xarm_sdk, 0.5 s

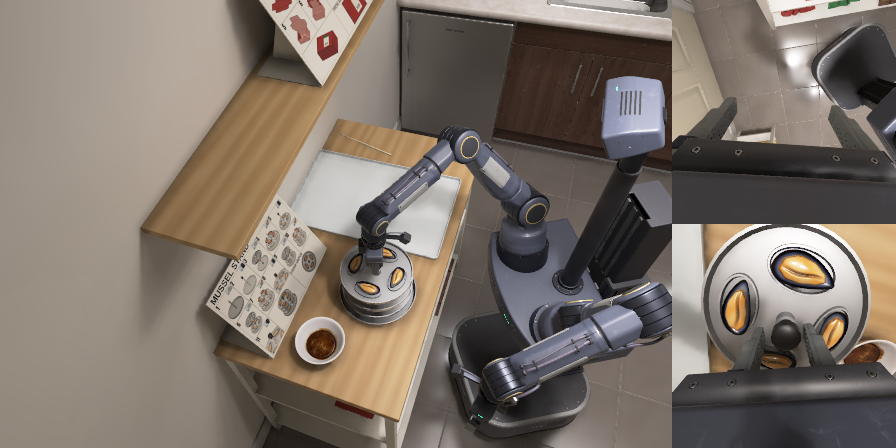R 542 -113 177, 0 0 -100, 22 98 0, 45. L 377 344 181, 6 -6 -100, -70 -71 0, 110. Base. Camera 664 682 1503, -2 -59 -81, -98 16 -10
right.set_servo_cartesian([541.8, -112.7, 176.8, -179.9, 0.0, 167.4])
right.set_gripper_position(351)
left.set_servo_cartesian([376.8, 343.6, 180.7, -179.9, -5.1, -44.5])
left.set_gripper_position(850)
base.move(0.0, 0.0, 0.0)

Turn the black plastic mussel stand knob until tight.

right.set_servo_cartesian([542.0, -112.5, 176.5, -180.0, 0.1, 167.5])
right.set_gripper_position(41)
left.set_servo_cartesian([376.9, 344.0, 180.5, -180.0, -5.1, -44.5])
base.move(-0.1, 0.1, 0.0)
